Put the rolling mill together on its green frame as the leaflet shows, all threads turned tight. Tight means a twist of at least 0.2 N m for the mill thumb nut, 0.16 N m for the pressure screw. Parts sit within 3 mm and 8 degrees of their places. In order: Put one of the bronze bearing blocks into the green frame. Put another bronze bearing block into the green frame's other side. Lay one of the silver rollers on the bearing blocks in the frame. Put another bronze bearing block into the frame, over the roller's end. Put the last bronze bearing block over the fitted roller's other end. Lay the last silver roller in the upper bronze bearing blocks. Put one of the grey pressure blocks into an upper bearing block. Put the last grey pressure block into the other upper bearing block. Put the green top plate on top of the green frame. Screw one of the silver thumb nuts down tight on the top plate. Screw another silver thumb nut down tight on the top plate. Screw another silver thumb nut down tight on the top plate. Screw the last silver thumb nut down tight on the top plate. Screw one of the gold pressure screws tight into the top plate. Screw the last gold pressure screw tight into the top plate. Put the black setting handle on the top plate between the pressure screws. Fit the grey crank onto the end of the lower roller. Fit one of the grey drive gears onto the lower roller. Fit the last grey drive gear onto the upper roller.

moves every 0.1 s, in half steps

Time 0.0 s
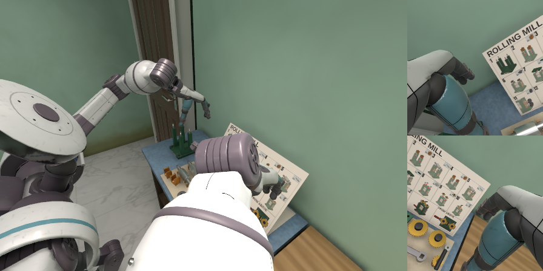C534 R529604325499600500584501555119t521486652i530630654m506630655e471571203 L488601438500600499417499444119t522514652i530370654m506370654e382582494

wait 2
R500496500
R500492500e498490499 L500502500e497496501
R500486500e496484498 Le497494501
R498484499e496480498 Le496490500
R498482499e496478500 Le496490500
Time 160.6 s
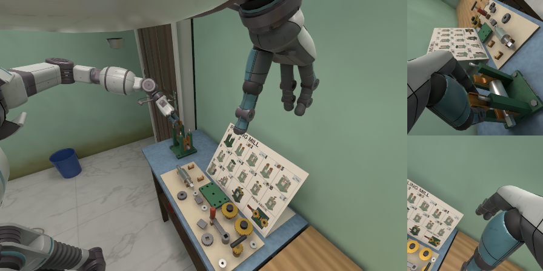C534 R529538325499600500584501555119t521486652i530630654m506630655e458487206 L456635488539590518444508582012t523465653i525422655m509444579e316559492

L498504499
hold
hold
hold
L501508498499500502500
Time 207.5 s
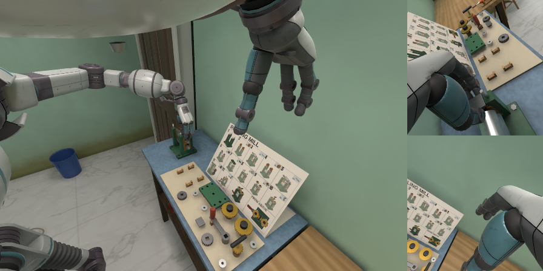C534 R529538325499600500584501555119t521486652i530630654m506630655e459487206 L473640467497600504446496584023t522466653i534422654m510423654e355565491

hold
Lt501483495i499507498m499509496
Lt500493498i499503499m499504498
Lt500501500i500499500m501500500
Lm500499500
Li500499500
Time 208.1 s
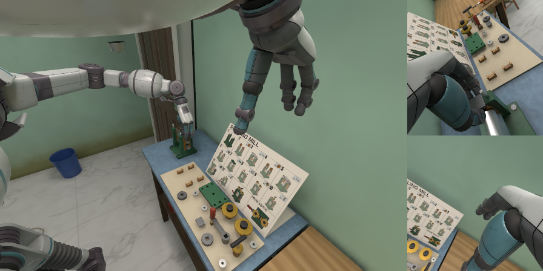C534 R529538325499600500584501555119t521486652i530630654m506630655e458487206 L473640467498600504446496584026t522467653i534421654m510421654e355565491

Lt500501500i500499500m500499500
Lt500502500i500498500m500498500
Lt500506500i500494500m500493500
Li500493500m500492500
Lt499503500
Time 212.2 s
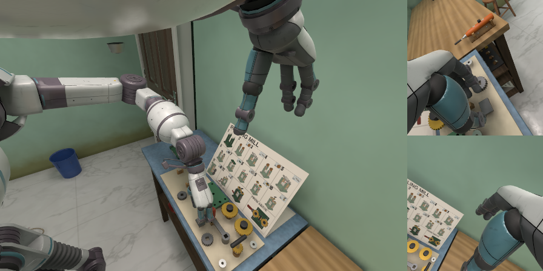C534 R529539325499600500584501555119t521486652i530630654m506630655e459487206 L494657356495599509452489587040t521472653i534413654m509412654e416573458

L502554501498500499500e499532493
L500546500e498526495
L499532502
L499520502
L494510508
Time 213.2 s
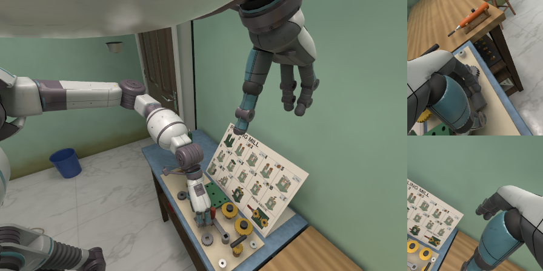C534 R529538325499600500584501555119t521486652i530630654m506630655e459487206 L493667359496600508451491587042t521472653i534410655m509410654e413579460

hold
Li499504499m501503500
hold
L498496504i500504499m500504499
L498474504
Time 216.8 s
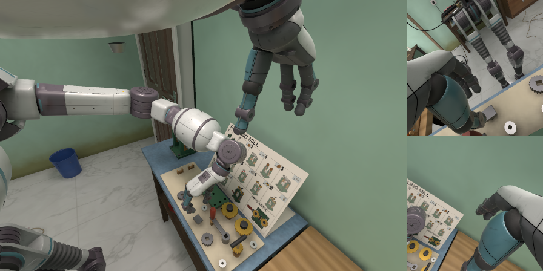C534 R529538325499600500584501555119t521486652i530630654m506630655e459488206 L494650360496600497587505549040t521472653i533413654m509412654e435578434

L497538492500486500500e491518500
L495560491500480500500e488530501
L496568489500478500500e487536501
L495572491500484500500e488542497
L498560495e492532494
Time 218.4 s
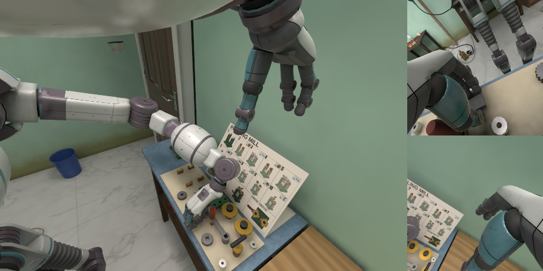C534 R529538325499600500584501555119t521486652i530630654m506630655e458487206 L493671357496600497579505562031t521467653i533416654m509416654e432589432

Lt500496500i500504500m500505500
Lt500501500i500504500m500505500
Li500504500m499500500
Lt500495499i500501500m500501499
Lt501486497i500502499m500504498
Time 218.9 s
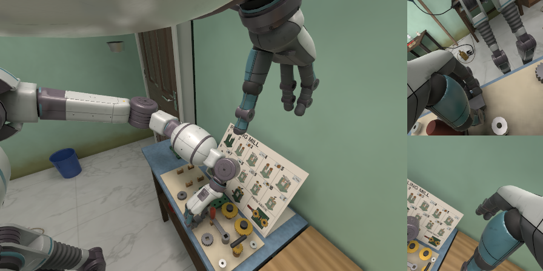C534 R529538325499600500584501555119t521486652i530630654m506630655e458487206 L493671357496600497579505562027t521467653i533420655m509420654e432589432

Lt502480495i499505498m500508497
Lt502481495i499507498m499509497
Li499509498
L498486499
L500464500
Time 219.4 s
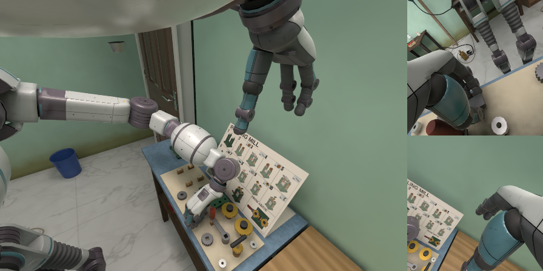C534 R529539325499600500584501555119t521486652i530630654m506630655e459488206 L492670357496600497579505562023t522463653i534420654m509420654e432589432

L498436510500496500500e498466525
L495414526500490500500e489454545
L488406547499484502500e472452567
L484410565499478502500e458458580
L480422583499472502500e444462587
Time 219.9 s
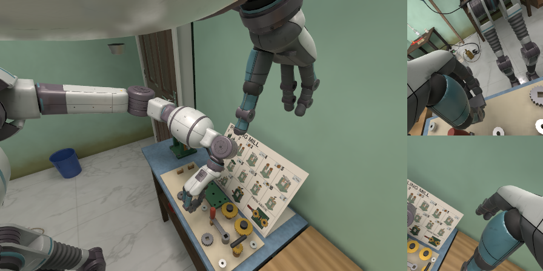C534 R529539325499600500584501555119t521486652i530630654m506630655e459488206 L491651365496600497572505569023t522463653i534420654m509420654e427579444

L478432593499468502500e433466591
L477446601499466502500e422472590
L472464606499464502500e416482585
L473474610500464500500e411484581
L474476613500464500500e407484575
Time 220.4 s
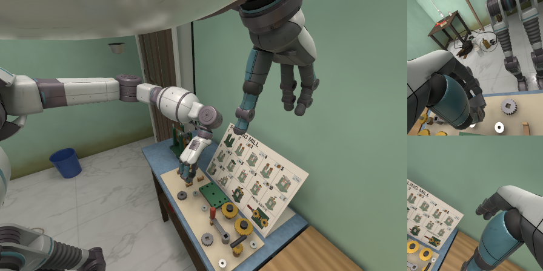C534 R529538325499600500584500555119t521486652i530630654m506630655e458488206 L485638390498600496549505587023t522463653i534420654m509420654e408572466

L472480612499464502500e408488568
L472478612499464502500e407484561
L472480612499464502500e407484555
L473480610500464500500e407484551
L472480612500464500500e410484545
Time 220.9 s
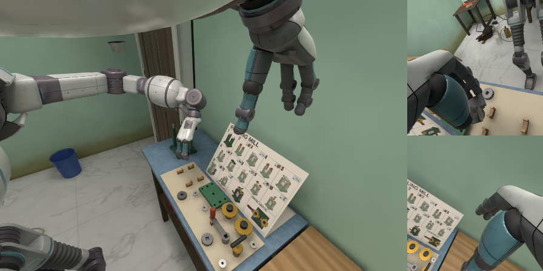C534 R529538325499600500584501555119t521486652i530630654m506630655e458488206 L478633418498600495519505598023t522463653i534420654m509420654e385568481

L472480612500464500500e410484539
L474478613500464500500e413482533
L473480610500464500500e417484529
L473482610500464500500e419486525
L472478612500464500500e423484520
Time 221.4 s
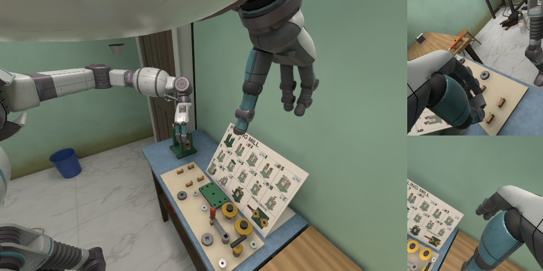C534 R529539325499600500584501555119t521486652i530630654m506630655e459488206 L470628446500600494488506599023t522463653i534420654m509420654e363565490

L472478612502464501500e426482517
L473480610502464501500e431484513
L473484610500464500500e436488511
L474486613500466500500e442488507
L472498608500470500500e449492506
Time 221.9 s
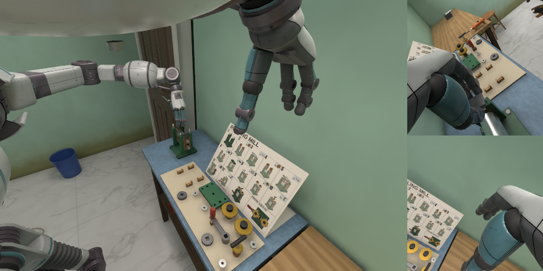C534 R529538325499600500584501555119t521486652i530630654m506630655e459487206 L463623474501600494458506591023t522463653i534420654m509420654e346561493

L476510599502476501500e463498503
L481530572502482501500e478508501
L492548538e490516498
L497556512e499520497
L500554500e503520497
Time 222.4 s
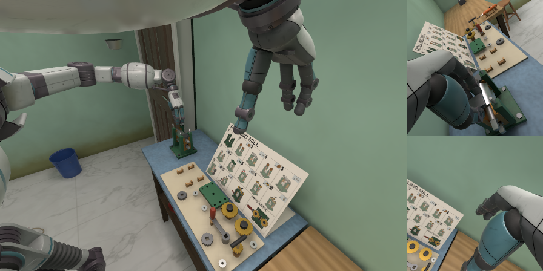C534 R529538325500600500584501555119t521486652i530630654m506630655e458487206 L459631489502600495447505584023t522463653i534420654m509420654e342564493

L501536498e501512498
L501516498
hold
hold
hold
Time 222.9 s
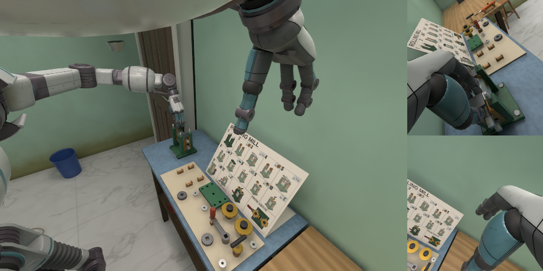C534 R529538325500600500584501555119t521486652i530630654m506630655e458487206 L459636489502600495447505585023t522463653i534420654m509420654e342565493

hold
L499502502
L497504503498504499500
L497508503496506498500
L499508502
L500508500
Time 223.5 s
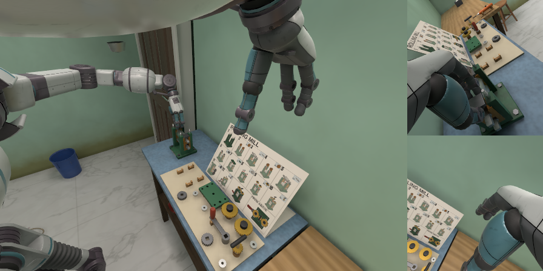C534 R529538325499600500584501555119t521486652i530630654m506630655e459487206 L459638490502600494449507586023t522463653i534420654m509420654e343567492

L501506498
L501508498
L500508500
L500510500
L500512500t500483495
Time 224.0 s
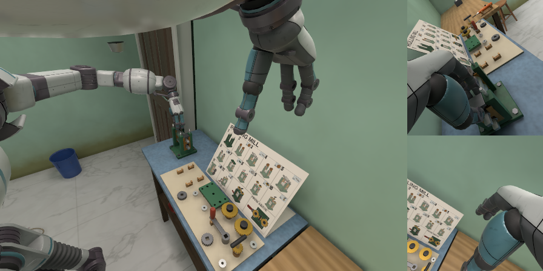C534 R529538325499600500584501555119t521486652i530630654m506630655e458487206 L459640490502600494449507586023t522463653i534420654m509420654e343567492

L500512500
L500510500
L500500500
hold
hold
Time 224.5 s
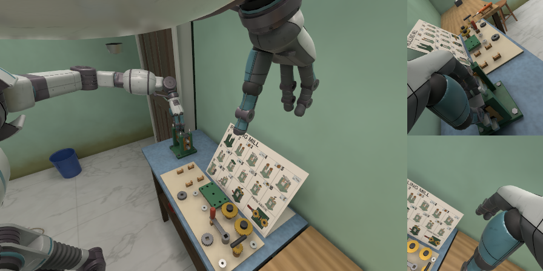C534 R529539325499600500584501555119t521486652i530630654m506630655e459488206 L459640489502600493449507586023t521463653i534420654m509420654e343568492

hold
hold
hold
hold
Lt501491498i499504499m500505499
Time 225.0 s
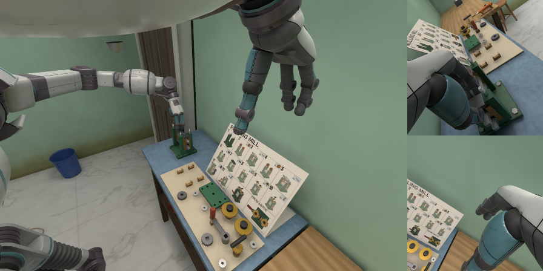C534 R529538325499600500584501555119t521486652i530630654m506630655e458487206 L459640489502600494449507586023t521463653i534420654m509420654e343568492

Lt500499500i500500501m500501500
Lt500501500i500499500m500499500
hold
Lt500500499i500499499m500499499
Lt500500499i500498500m500498500
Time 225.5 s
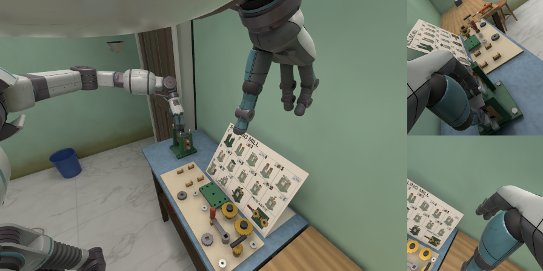C534 R529538325499600500584501555119t521486652i530630654m506630655e459487206 L459640490502600494449507586027t521466653i534419654m509419654e343568492

Lt500504500i500494500m500494500
Lt500505500i500493500
Lt501504500i500494500m500497500
Lt501502500i500499500
L500490500
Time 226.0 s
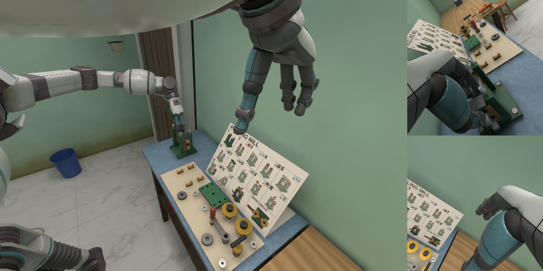C534 R529538325499600500584501555119t521486652i530630654m506630655e458487206 L459640490502600494449507586038t521470653i534412654m509414654e343568492

L500474500i500502500
L499454502
L499444502
L499446502
L500456500e498478504
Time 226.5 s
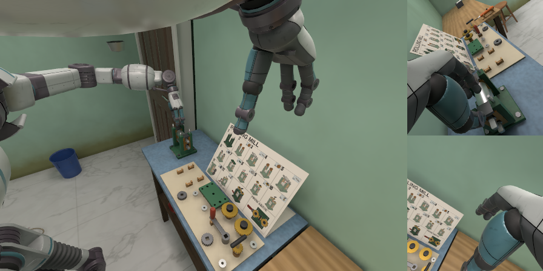C534 R529538325499600500584501555119t521486652i530630654m506630655e458487206 L459630490503600494449507586037t521471653i534414654m509414654e342565493

L500472500
hold
hold
hold
L510494478500492500500t500504500i500495500m500496500
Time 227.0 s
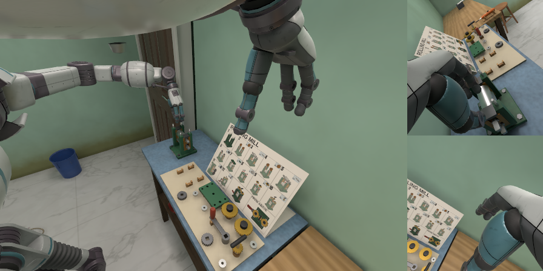C534 R529538325499600500584501555119t521486652i530630654m506630655e459488206 L459626490502600494449507586037t521471653i534414654m509414654e341563493

L523486453500482500500t500508500i500492500m500492500
L535480426500472500500t500511500i500489500m500489500
L541480413500464500500t500511500i500489500m500489500e490484502
L541486409500460500500t500511500i500489500m500489500e493480501
L541490413501460498500t500511500i500489500m500489500e497482501
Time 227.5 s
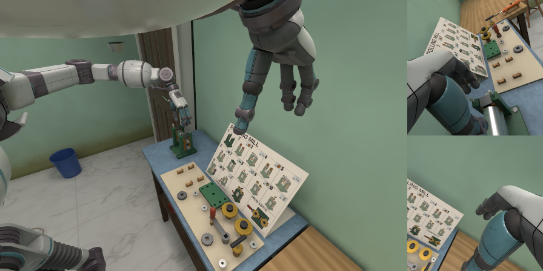C534 R529538325499600500584501555119t521486652i530630654m506630655e459487206 L467623473502600495430505571065t521484653i534399654m509399654e340560493

L539494417501460498500t500512500i500489500m500489500e502484501
L539496419501460498500t500510500i500491500m500491500e510482502
L539494419501458498500e517480501
L539494417501458498500e527478499
L539492417501460498500e538480497
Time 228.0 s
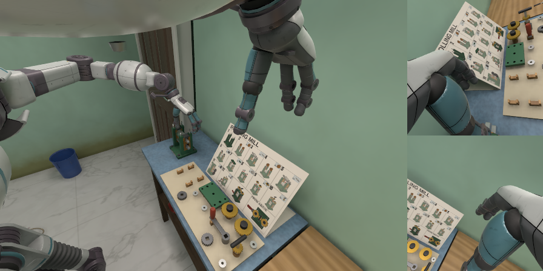C534 R529538325499600499584501555119t521486652i530630654m506630655e459487206 L477622453503600497409504542090t521497653i534387654m509387654e344555494

L539494417501460498500e548484495
L538502416501460498500e558494493
L542502416501458498500
L543510414501458498500
L544520410503458499500
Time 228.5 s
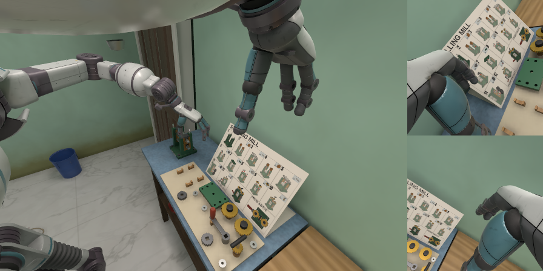C534 R529538325499600499584501555119t521486652i530630654m506630655e459487206 L487622432504600498400504508090t521497653i534387654m509387654e359554491

L547530405503460499500e603534470
L548540403503460499500e614540461
L546550402503462499500e618546452
L545560404503462499500e618556443
L547560405503464499500e616556431
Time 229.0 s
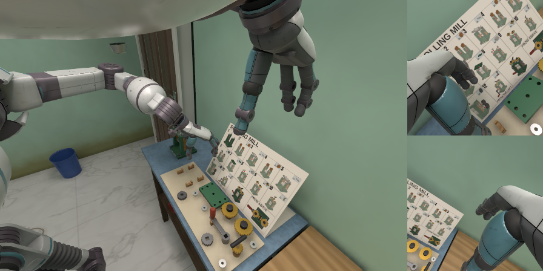C534 R529539325499600499584501555119t521486652i530630654m506630655e459488206 L498633409503600500403503475090t521498653i534387654m509387654e386565481

L546560407503464499500e613556424
L542558411503466499500e604554419
L539556419503468499500e592552421
L530542437503476499500
L520530454502484501500
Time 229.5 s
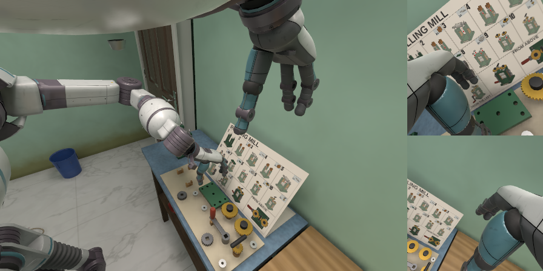C534 R529539325500600499584501555119t521486652i530630654m506630655e458487206 L508646389503600502414503450090t521498653i534387654m509387654e410578463

L510514478
L503506493500496500500
hold
hold
hold
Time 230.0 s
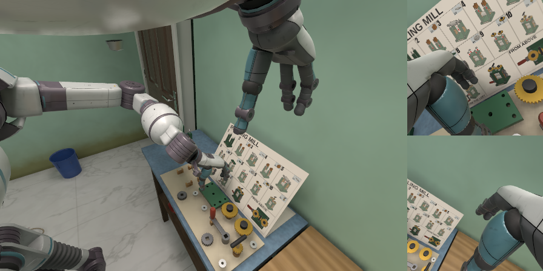C534 R529538325500600499584501555119t521486652i530630654m506630655e458487206 L509648386503600502416503446090t521498653i534387654m509387654e413580460

L500520500
L499544502e495518498
L498568505e493530497
L499572508501500498500e491534496
L498572505e490538493
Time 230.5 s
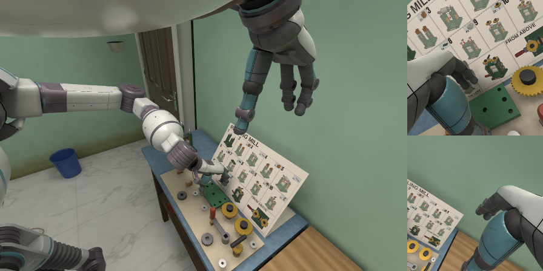C534 R529539325499600500584501555119t521486652i530630654m506630655e459488206 L509659387503600502416503446090t521498653i534387654m509387654e412585459

L501560503e493532492
L502546501e494522493
L498536499e496518494
L502516501e498508499
L500506500
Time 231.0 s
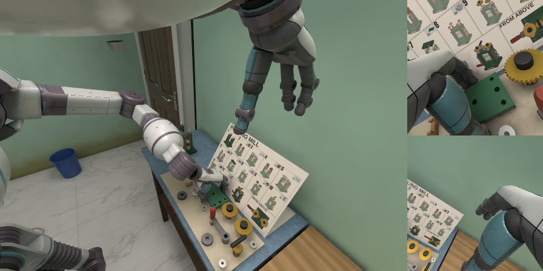C534 R529538325500600500584501555119t521486652i530630654m506630655e458487206 L509670387503600503416504446090t521498653i534387654m509387654e411590457

hold
hold
hold
Lt500495500i500504500m500504500
Lt500494500i500506500m500505500
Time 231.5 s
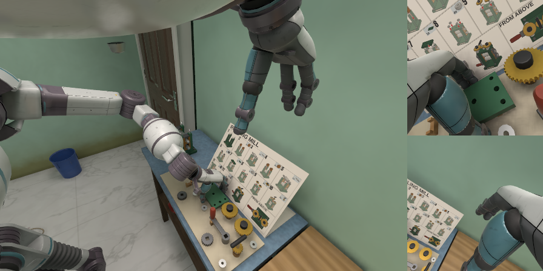C534 R529538325499600500584501555119t521486652i530630654m506630655e459488206 L509670387503600503416504446086t521495653i534389654m509389654e411591457

Lt500494500m500505500
Lt500494500i500506500m500505500
Lt500495500i500506500m500505500
Lt500500501i500501500m501500500
Lt501490500i500505500m500504499
Lt501478499i499510500m500509499
Lt502470497i499515500m499514498
hold
Lt502471496i499516499m500515498
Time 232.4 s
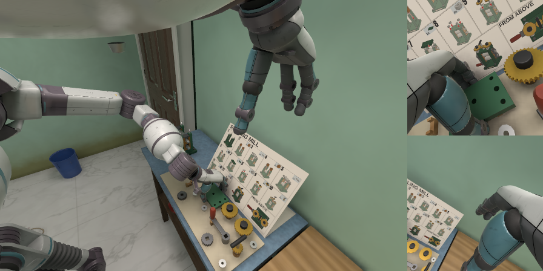C534 R529538325499600500584501555119t521486652i530630654m506630655e459488206 L509670387503600502416504446074t521489653i534394655m509394654e411591457

Lm500515498
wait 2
L500486500
L500462500
L496432509e495462520
L490406528e484444537
L475394550e466438551
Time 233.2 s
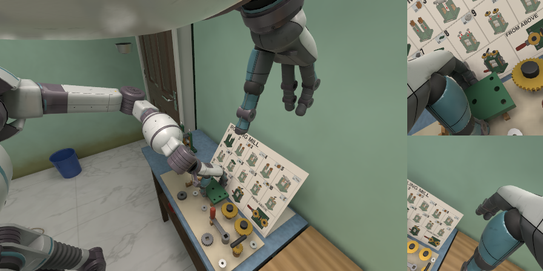C534 R529538325499600500584501555119t521486652i530630654m506630655e458487206 L508660390503600503416504446074t522489653i534395655m509394655e410585460

L465400568e451442561
L463406578e441442563
L463414582e435442561
L461414581e430444559
L461416583e425444554
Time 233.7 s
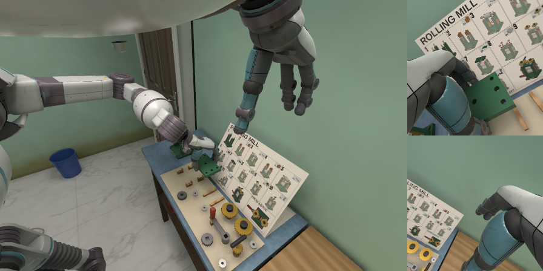C534 R529538325499600500584501555119t521486652i530630654m506630655e458488206 L499638408504600502416504446074t522489653i534395655m509394655e395572475

L457424586e420450552
L457432592e413452549
L454446598e404460547
L452456603e400466543
L451466605e398474538
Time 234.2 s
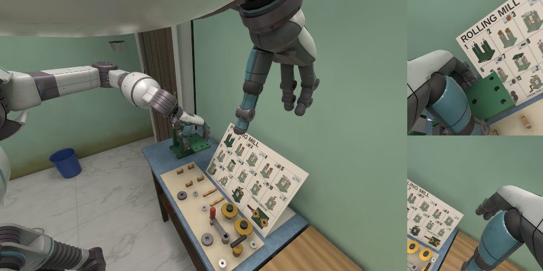C534 R529538325499600500584501555119t521486652i530630654m506630655e458487206 L488624431504600502416504446074t522489653i534395655m509394655e373561487

L448480606e396480532
L447488608e395484525
L447490608e397486520
L449492609498500499500e399486514
L450494607e406488510
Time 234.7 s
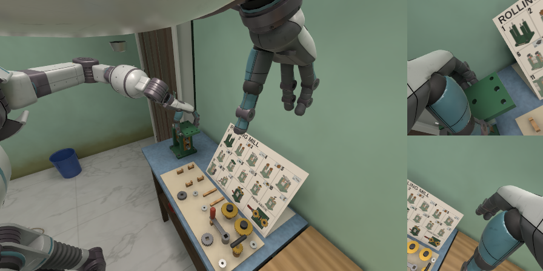C534 R529539325499600500584501555119t521486652i530630654m506630655e458488206 L476622458504600502416504447074t522489653i534395655m509394655e347558493

L451496605500500500500e412490507
L453498595e422492502
L463510573e441498500
L480524539e472504499
L493526510e494508499
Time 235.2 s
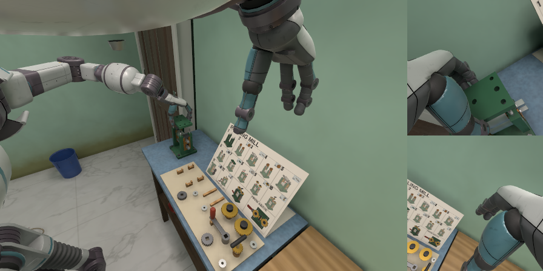C534 R529538326500600500584501555119t521486652i530630654m506630655e458488206 L466625479504600501416504447074t522489653i534395655m509394655e330557494

L501514498e500506500
hold
hold
hold
hold
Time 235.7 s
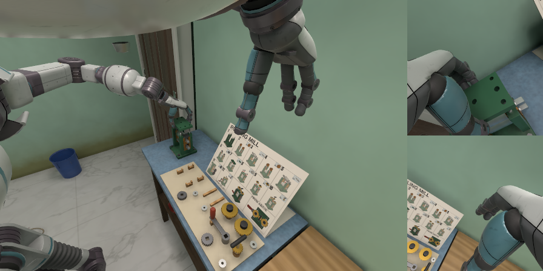C534 R529539325499600500584501555119t521486652i530630654m506630655e459488206 L466628479504600501416504447074t522489653i534395655m509394655e331558494

hold
hold
hold
hold
hold
L498490499
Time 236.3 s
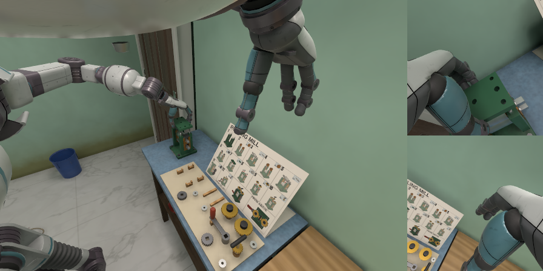C534 R529539325499600499584501555119t521486652i530630654m506630655e458488206 L466628479504600502416504447074t522489653i534395655m509394655e331558494

L497490497
hold
hold
hold
L498496499
L497500501498502499500
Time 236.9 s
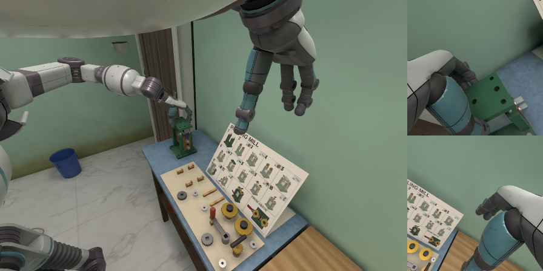C534 R529539325499600499584501555119t521486652i530630654m506630655e458488206 L466627478504600502416504447074t522489653i534395655m509394655e330558494

L496504500
L498504499
L499504497500500500500
L501504498
L498506499
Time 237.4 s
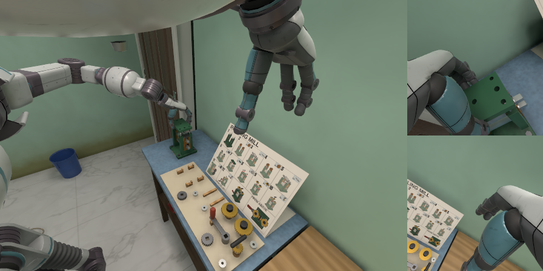C534 R529539325499600499584501555119t521486652i530630654m506630655e458488206 L465630479504600501415503447074t522489653i534395655m509394655e330559494

L498506499
L499504497
L499498497
hold
hold
